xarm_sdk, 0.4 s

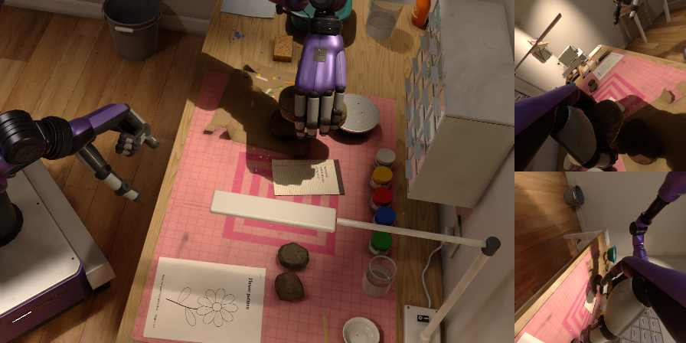R 577 332 233, 51 49 -71, -70 72 -1, 92, tips 27 1 218, 27 163 219, 11 76 130, -17 71 115, -37 68 104. L 603 856 132, 10 5 -99, -69 73 -3, 100, tips 30 -19 218, 39 -149 222, 7 -140 220, -24 -141 214, -48 -141 191. Camera 1422 -59 1422, -45 41 -79, 60 80 7
right.set_servo_cartesian([576.8, 332.1, 233.2, -179.4, 44.9, -135.3])
right.set_gripper_position(468)
right.move_thumb(26.7, 0.7, 218.0)
right.move_index(26.5, 162.8, 219.1)
right.move_middle(11.2, 75.9, 129.7)
right.move_ring(-17.3, 70.6, 115.4)
right.move_little(-37.1, 68.4, 104.0)
left.set_servo_cartesian([603.2, 856.3, 131.7, -178.3, 6.1, -136.6])
left.set_gripper_position(504)
left.move_thumb(29.7, -18.8, 217.8)
left.move_index(39.4, -149.1, 222.3)
left.move_middle(6.7, -140.1, 219.8)
left.move_ring(-24.2, -140.7, 214.5)
left.move_little(-48.3, -140.7, 191.4)

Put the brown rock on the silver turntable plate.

right.set_servo_cartesian([576.2, 331.0, 234.2, -179.4, 45.0, -135.2])
right.set_gripper_position(467)
right.move_thumb(26.8, 0.8, 218.0)
right.move_index(26.5, 162.6, 219.2)
right.move_middle(11.2, 75.8, 129.2)
right.move_ring(-17.4, 70.7, 115.5)
right.move_little(-36.9, 68.4, 103.5)
left.set_servo_cartesian([600.7, 946.6, 137.1, -180.3, 8.1, -136.9])
left.set_gripper_position(427)
left.move_thumb(27.9, -38.8, 216.6)
left.move_index(38.9, -139.7, 222.6)
left.move_middle(7.1, -130.4, 216.9)
left.move_ring(-23.7, -135.7, 213.8)
left.move_little(-48.2, -140.5, 191.5)
